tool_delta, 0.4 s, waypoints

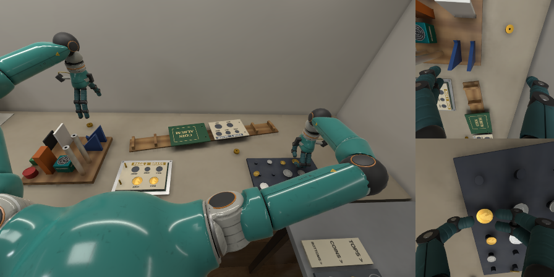R 432 622 541, 0 100 -2, -3 -2 -100, 32, tips 0 -25 130, 12 24 130, -12 24 130. L -459 463 671, 0 100 0, -6 0 100, 126, tips 0 83 140, 12 -82 142, -12 -82 142. Base. Camera 651, 4 68 73, 100 -6 0

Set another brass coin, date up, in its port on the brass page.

R501500507500500500483t500511500i500489501m500489501 L500500500500500500499t500500500i500500500m500500500 B500500500
